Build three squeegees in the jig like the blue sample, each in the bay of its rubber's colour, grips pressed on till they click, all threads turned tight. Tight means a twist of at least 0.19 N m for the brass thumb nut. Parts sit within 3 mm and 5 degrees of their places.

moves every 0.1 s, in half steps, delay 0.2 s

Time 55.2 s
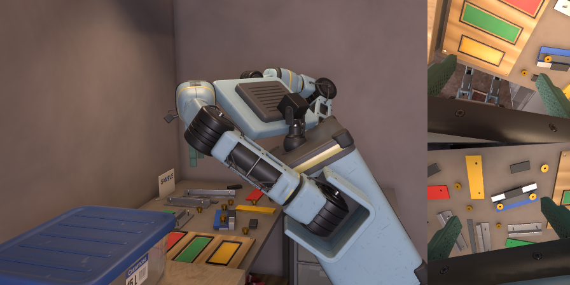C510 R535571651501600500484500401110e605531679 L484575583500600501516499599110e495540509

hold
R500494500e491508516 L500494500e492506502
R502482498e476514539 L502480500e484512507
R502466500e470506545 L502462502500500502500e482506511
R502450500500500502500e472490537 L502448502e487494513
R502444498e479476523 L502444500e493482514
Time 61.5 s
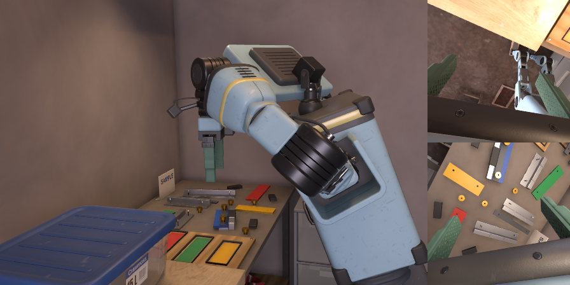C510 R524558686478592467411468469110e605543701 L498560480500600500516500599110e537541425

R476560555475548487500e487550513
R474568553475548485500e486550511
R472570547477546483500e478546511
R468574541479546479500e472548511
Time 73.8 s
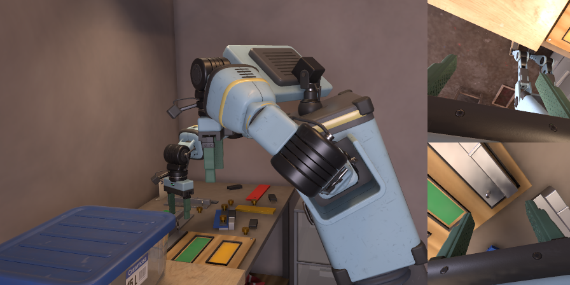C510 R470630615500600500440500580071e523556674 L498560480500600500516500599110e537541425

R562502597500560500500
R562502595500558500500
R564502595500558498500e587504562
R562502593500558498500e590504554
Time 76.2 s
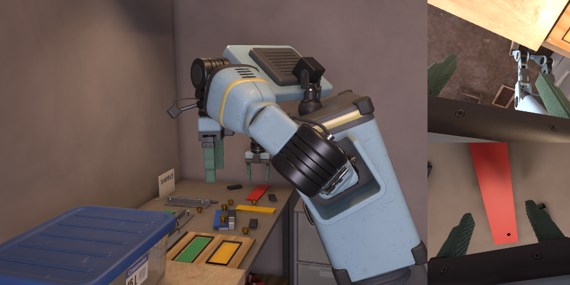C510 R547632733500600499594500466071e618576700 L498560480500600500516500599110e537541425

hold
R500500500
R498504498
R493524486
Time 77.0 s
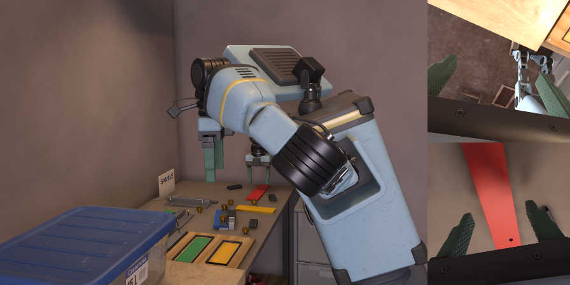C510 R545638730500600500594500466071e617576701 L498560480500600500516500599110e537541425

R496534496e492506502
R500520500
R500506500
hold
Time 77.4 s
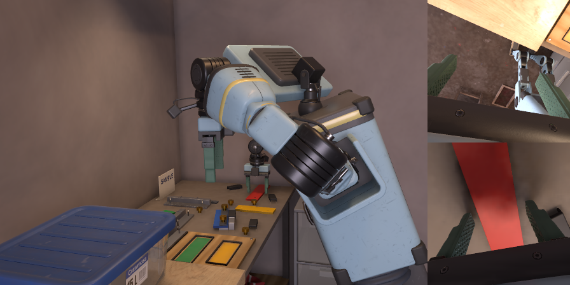C510 R544647728500600500594500466071e615576701 L498560480500600500516500599110e537541425

hold
R500500500500500500460
R500500500500500500460
R500500500500500500460
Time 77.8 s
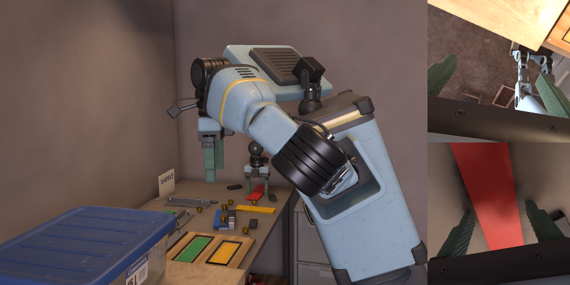C510 R544647728500600500594500466070e616576701 L498560480500600500516500599110e537541425

R500500500500500500490
R500500500500500500490
R500500500500500500490
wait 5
R498476500
R498446500
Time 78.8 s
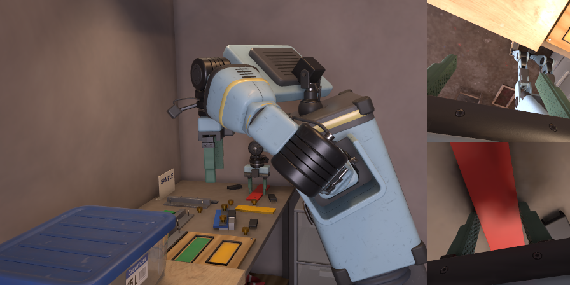C510 R544647728500600500594500466054e616576701 L498560480500600500516500599110e537541425

R496418494500496500500
R491406484500490500500e500500500
R472428455500470500500e490500504
R453460424500448500500e478492509
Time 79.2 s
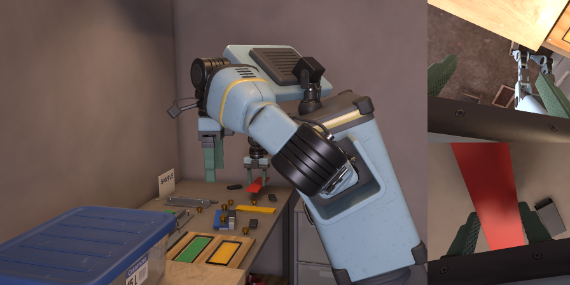C510 R543632726500600500595500469054e617576700 L498560480500600500516500599110e537541425

R444484408500436498500e467486513
R440496401500434500500
R438498399498432500500
R440498399498432500500
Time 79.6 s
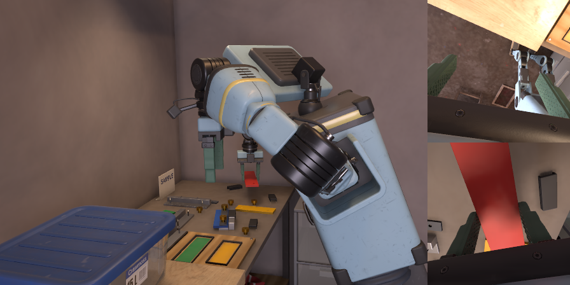C510 R532626708500600501599500512054e610573703 L498560480500600500516500599110e536541425

R440498399500432502500
R442500401500434502500
R440498399500434500500
R440498401498434500500
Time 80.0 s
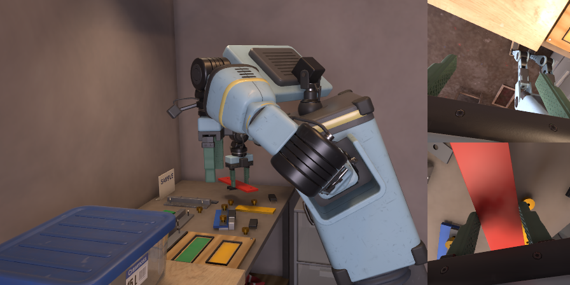C510 R520627686500600500581500559054e595567706 L498560480500600500516500599110e536541425

R440498401498434502500e400464494
R440500399500432502500
R440496401500434502500
R440498399500434500500
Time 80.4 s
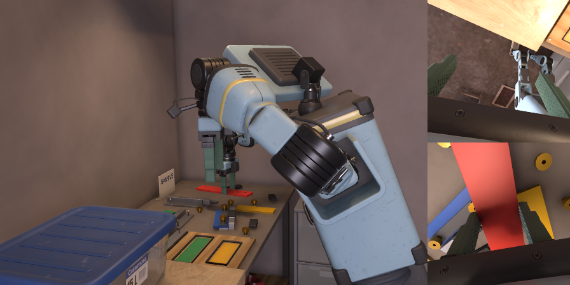C510 R507627665500600500542500591054e573560705 L498560480500600500516500599110e536541425

R440498401500434502500
R440498401500432502500e398478452
R442498401498434502500e400482442
R440498399500434502500e405486436
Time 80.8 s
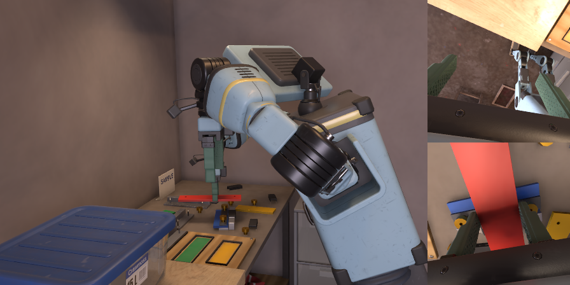C510 R495627643500600500493500600054e550555696 L498560480500600500516500599110e536541425

R442500401500434500500e409496430
R440498401500432502500e417500426
R442500401500432502500e423502421
R442496401500434502500e430502415
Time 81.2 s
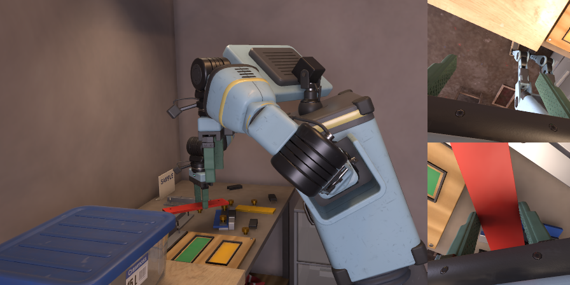C510 R484627624501600501451500587054e534554685 L498560480500600500516500599110e537541425

R442498401500434500500e436508411
R442502403498436500500e442514409
R448512414498448502500
R459524430500464502500
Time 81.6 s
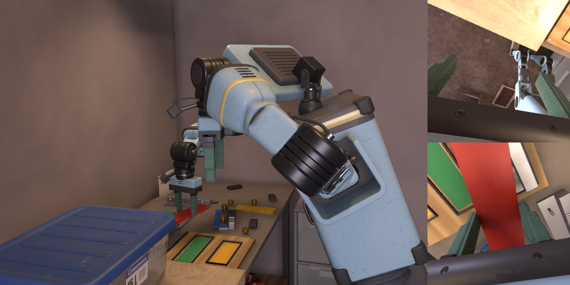C510 R470627600501600500412501548054e515556662 L498560480500600500516500599110e537541425

R468534447500482502500
R478536463500494502500
R487524481
R494508494
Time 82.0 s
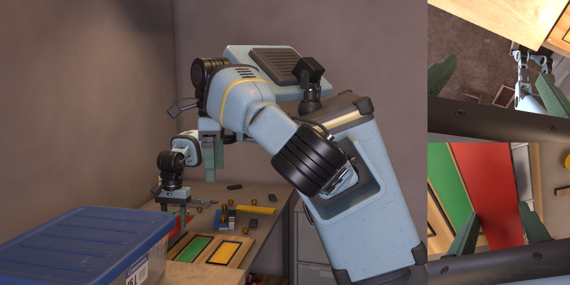C510 R463633588500600500405500533054e508561649 L498560480500600500516500599110e536541425

hold
hold
R502502502
R502504504500502500500
R502506504
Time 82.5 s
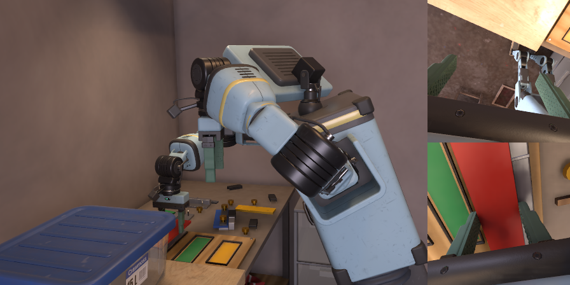C510 R462635587500600500405500533054e508562648 L498560480500600500516500599110e536541425

R500508502
R500510500
R500510500
R500510500
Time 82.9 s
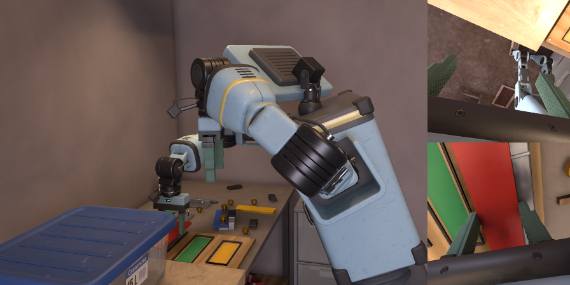C510 R462636587500600500406500533054e508563648 L498560480500600500516500599110e536541425

R500510502
R500506502
hold
hold
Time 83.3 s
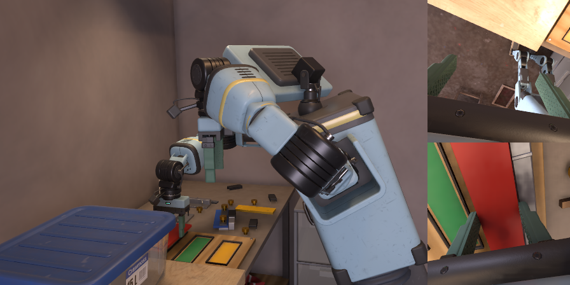C510 R462638587500600500406500533054e508564648 L498560480500600500516500599110e537541425

hold
R500500502500500500510
R500500502500500500508
hold
hold
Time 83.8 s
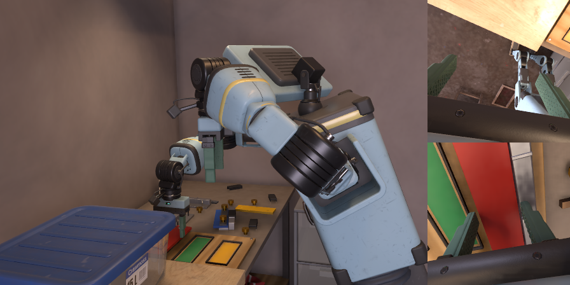C510 R462638588500600500406500533061e508564648 L498560480500600500516500599110e536541425

hold
hold
R500474498
R500452504500502500482
R502452538500514500500
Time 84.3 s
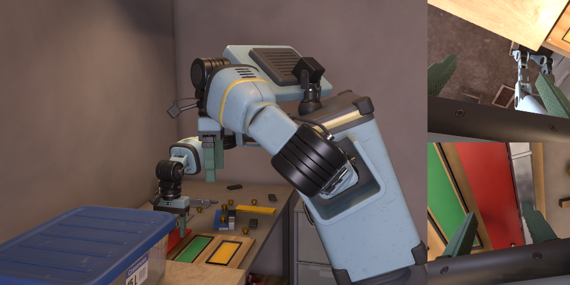C510 R462637587500600500406500533062e508563648 L498560480500600500516500599110e536541425

R507472576500528498500
R508486602498538498500e535484578
R507498610500540500500e539490578
R507502612500540500500e543492574
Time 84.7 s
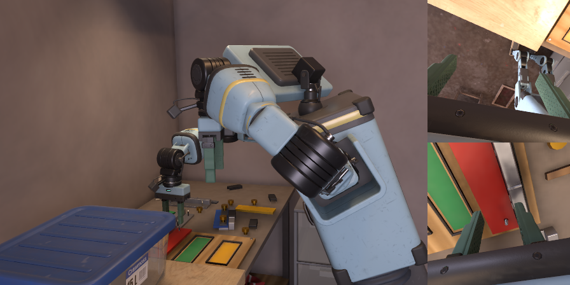C510 R463630601500600500413500550044e513558659 L498560480500600500516500599110e537541425

R509504610500542500500
R507502610500542500500
R509506610500540498500
R507502612500540498500
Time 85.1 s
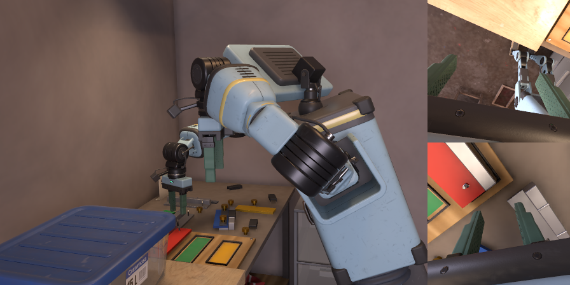C510 R465630625500600500433500574044e523558675 L498560480500600500516500599110e537541425

R507502612502542500500
R509502612502542500500
R509504610500540500500e542500538
R507504610500540500500e543500534
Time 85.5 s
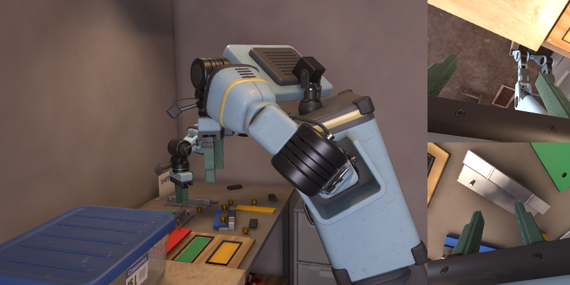C510 R466630649500600500458500591044e533559686 L498560480500600500516500599110e537541425

R507502612500542500500e539502530
R509502612500542500500
R509504610502540500500
R509504612502542500500
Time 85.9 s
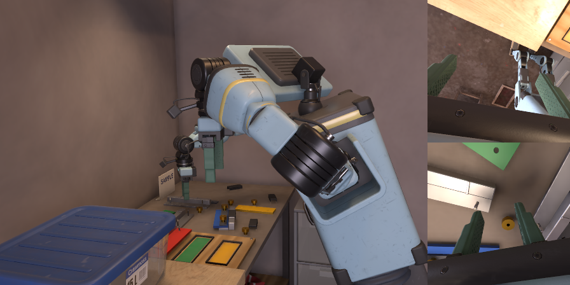C510 R468631673500600499488501599044e542560692 L498560480500600500516500599110e537541425

R507502610500542500500
R507502610500540500500
R509504608502538500500
R508502592502534500500
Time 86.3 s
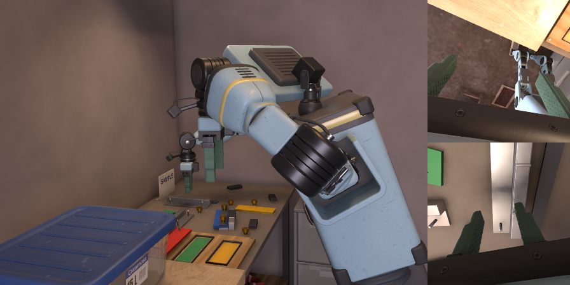C510 R469632697500600499519501598044e546562695 L498560480500600500516500599110e537541425

R505500566500526500500
R502500536
R499500512502504500500
R498500500
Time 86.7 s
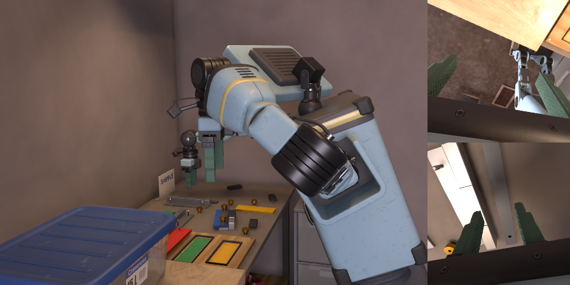C510 R470632712500600499537501593044e545564694 L498560480500600500516500599110e537541425

hold
R502504498
R514526493e512502509
R527550487e521506513
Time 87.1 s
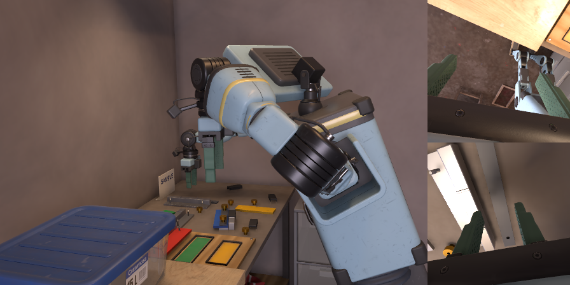C510 R470632712500600500537500593044e545564694 L498560480500600500516500599110e537541425

R529556487
R522552489
R514548493
R504536496
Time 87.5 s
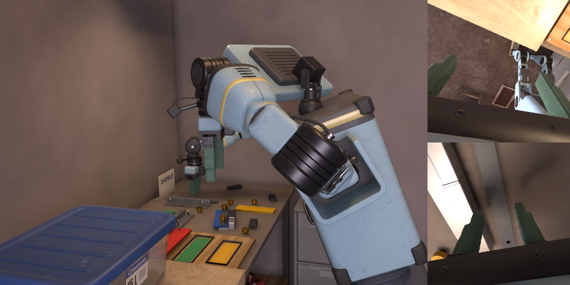C510 R476643709500600500537500593044e549566697 L498560480500600500516500599110e537541425

R500520498
hold
R500500500
R500500500500502500460
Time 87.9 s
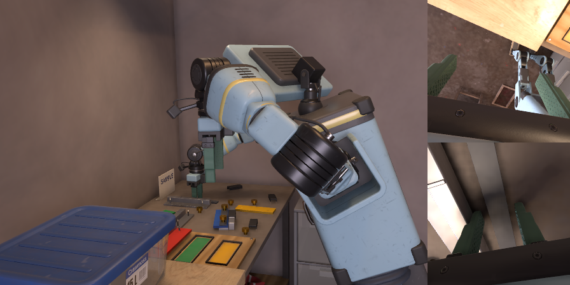C510 R476648709500600500537500593044e549568697 L498560480500600500516500599110e537541425

R500500500500502500460
R500500500500500500463
hold
hold
hold
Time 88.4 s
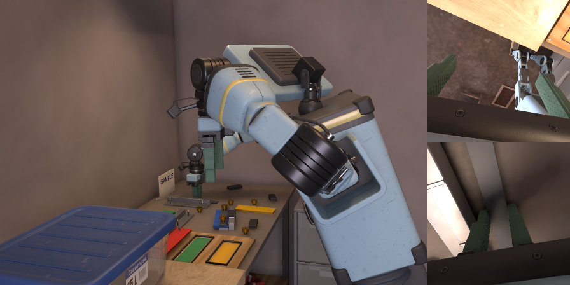C510 R476648709500600500538500593025e549568697 L498560480500600500516500599110e537541425

R498476500
R498448498
R498416496
R499406488500496500500
R494424454500480500500
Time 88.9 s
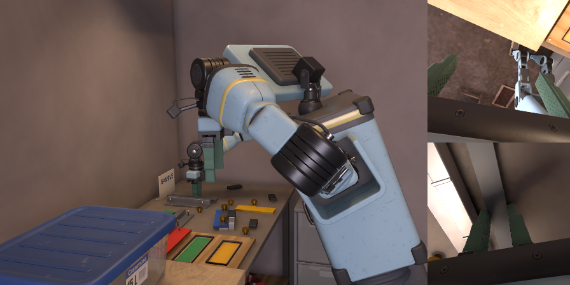C510 R476641709500600500538500593025e551564698 L498560480500600500516500599110e537541425

R488454415500466498500
R484478395500458498500e486482491
R483492387498454500500e477482487
R483500385498454500500e475490485
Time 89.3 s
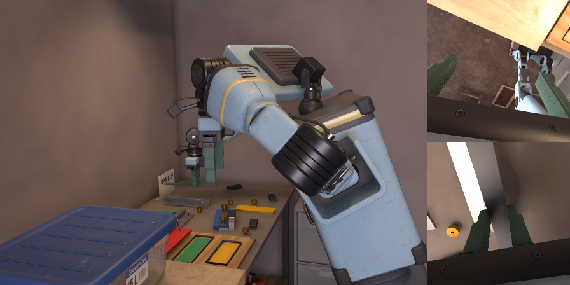C510 R474627697500600501522499598025e551559697 L498560480500600500516500599110e537541425

R485502385500454500500e467496481
R483498387500454500500e463494476
R483498387498454500500e455492470
R485502385498454500500
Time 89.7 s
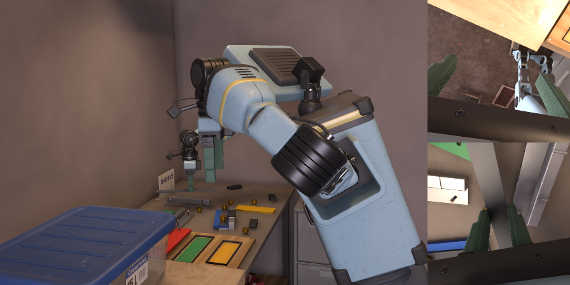C510 R471627672500600501487499599025e544557693 L498560480500600500516500599110e537541425

R483498387500454502500
R483500387500454500500
R483498385500454500500
R485500387498454500500
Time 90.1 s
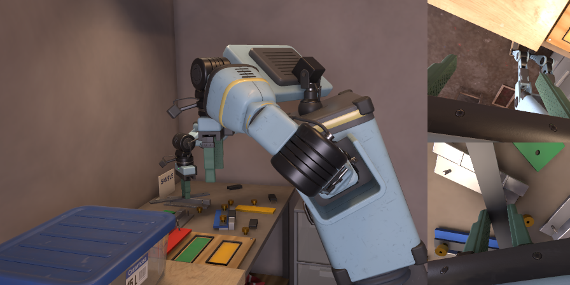C510 R468627648500600501454499589025e533557685 L498560480500600500516500599110e537541425

R485500387498454500500e447494440
R485500387500454500500
R483498387500454502500
R485498387500456500500
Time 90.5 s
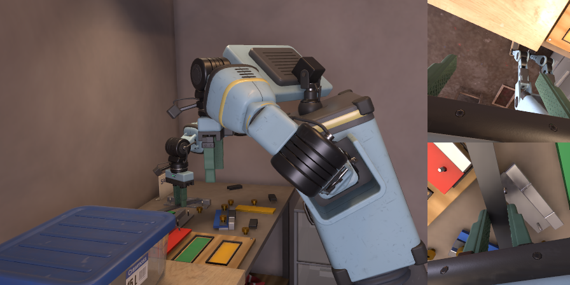C510 R465627624500600500426500567025e521556672 L498560480500600500516500599110e536541425

R485502389500458500500
R486514405500466500500
R489528425498478502500
R492538444498490502500
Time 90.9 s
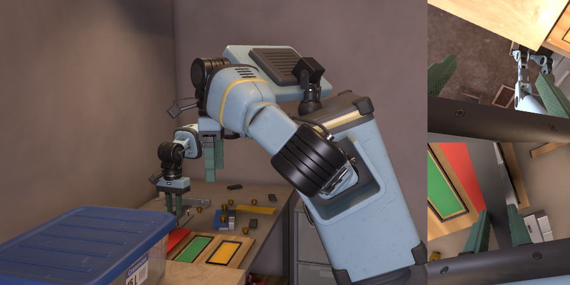C510 R462627600501600501408500540025e511558655 L498560480500600500516500599110e536541425

R494540458
R497526478
hold
R500498500
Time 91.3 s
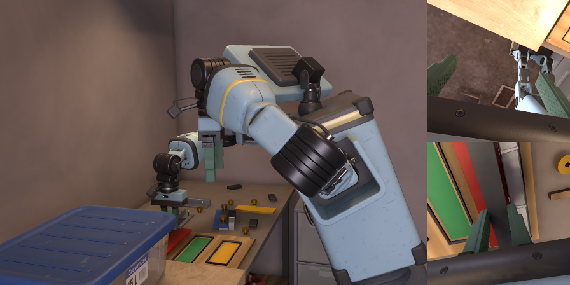C510 R460635588500600500406500534025e508563647 L498560480500600500516500599110e536541425

hold
hold
R500500500500498500500
R500500502
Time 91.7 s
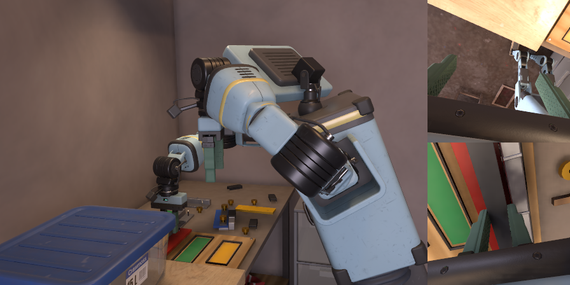C510 R460635588500600500406500534025e508563648 L498560480500600500516500599110e536541425

R500504502500498500500
R500506502
R500508500
R500508500
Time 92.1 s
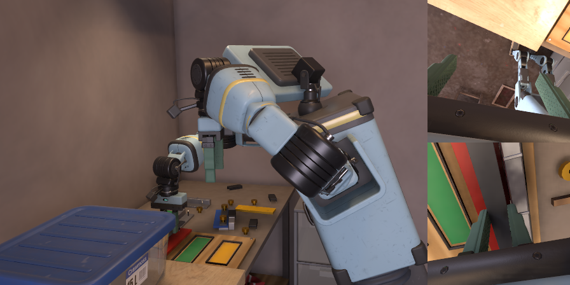C510 R460636588500600500405500533025e508564648 L498560480500600500516500599110e536541425

R500510500
R500508500
hold
hold
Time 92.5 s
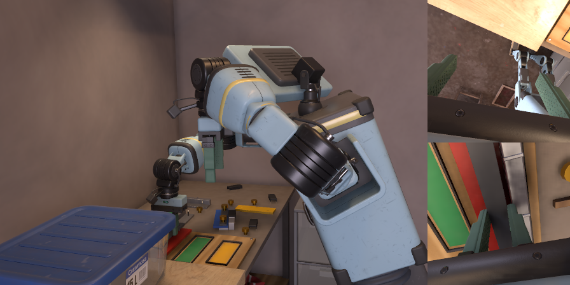C510 R460638588500600500405500533025e508565647 L498560480500600500516500599110e536541425

R500500500
hold
R500500500500500500510
hold
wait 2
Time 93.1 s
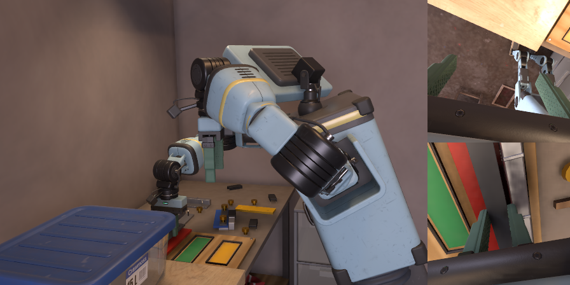C510 R460638588500600500405500533034e508565647 L498560480500600500516500599110e536541425

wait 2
R500476500e502480500
R502452506500502500511
R512452541500506500500
R529474579500510498500
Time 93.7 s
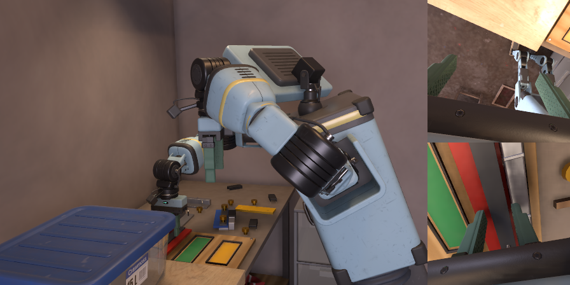C510 R460635588500600500405500533036e508561648 L498560480500600500516500599110e537541425

R534486604500514500500
R537496612500516500500
R537502614500516500500
R537502614500516500500e562492587
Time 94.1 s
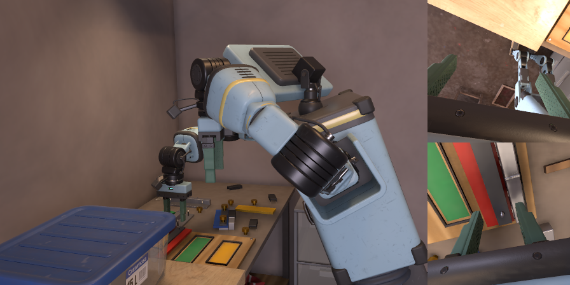C510 R466629606500600500409500541046e517558666 L498560480500600500516500599110e537541425

R537502614500516498500e567492579
R539500614500516498500
R537498614500516500500
R539504612500516498500
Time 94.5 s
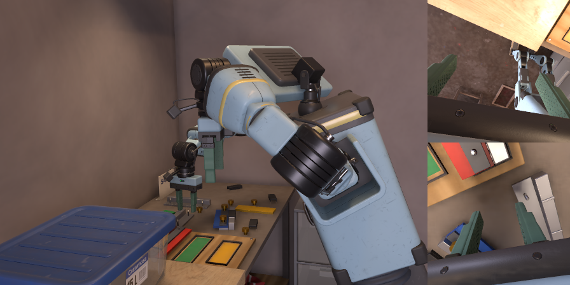C510 R474630630500600500414500551046e532557684 L498560480500600500516500599110e537541425

R537502614500516498500
R537502614502516500500e576504547
R539502614502516500500e576502541
R537500612500516500500e575506535
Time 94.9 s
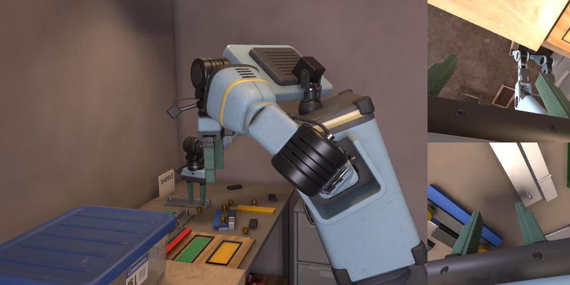C510 R482630655500600500421500561046e549559696 L498560480500600500516500599110e537541425

R537500612500516500500
R537502614500516500500
R537502612500516498500
R537502614502516498500
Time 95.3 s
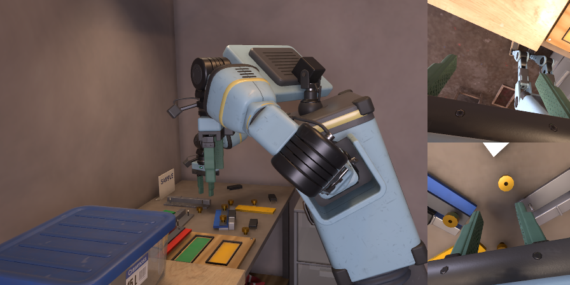C510 R490630679500600500429500570046e565561703 L498560480500600500516500599110e537541425

R537502612502516500500
R539502612502516500500
R539500614500516500500
R537500614500516500500
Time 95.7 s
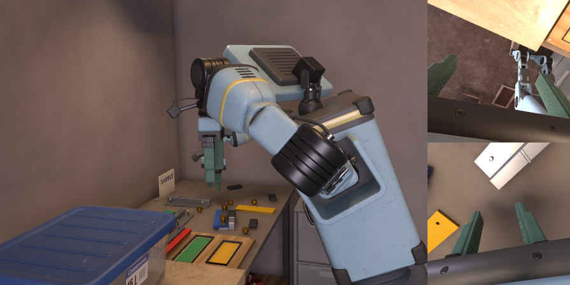C510 R497630703500600500438500578046e576564705 L498560480500600500516500599110e537541425

R537502614502516500500e516498503
R537502612502516500500
R537500614502516500500
R537500608502516500500
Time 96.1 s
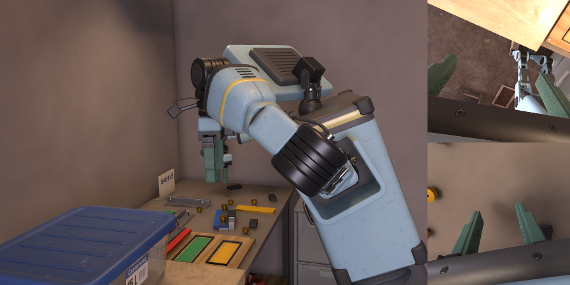C510 R505631728500600500448500585046e579564706 L498560480500600500516500599110e537541425

R532500591502514500500
R523500571502510500500
R512500539
R503500512
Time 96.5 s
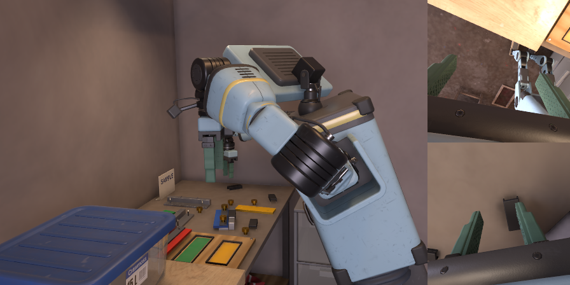C510 R512631749500600500457500590046e575565705 L498560480500600500516500599110e537541425

hold
hold
R514526507
R528552511
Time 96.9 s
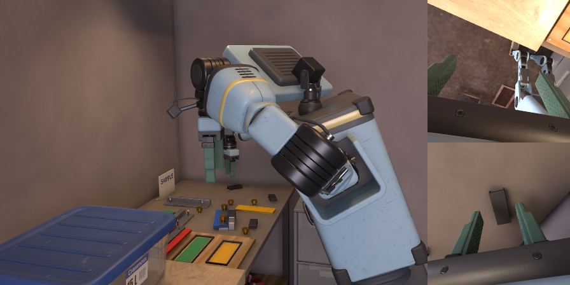C510 R513631752500600500458500591046e575565705 L498560480500600500516500599110e537541425

R530558511
R522550509
R512544505
R502536502
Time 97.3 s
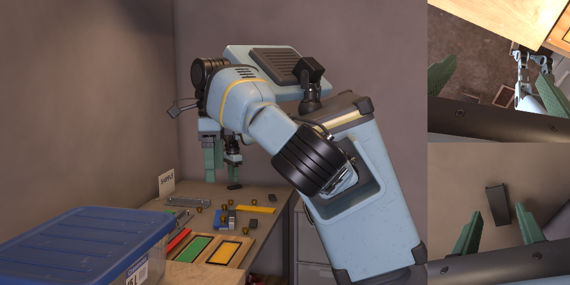C510 R518641754500600500458500591046e576568706 L498560480500600500516500599110e537541425

R500520500
R500506500
hold
R500500500500500500460
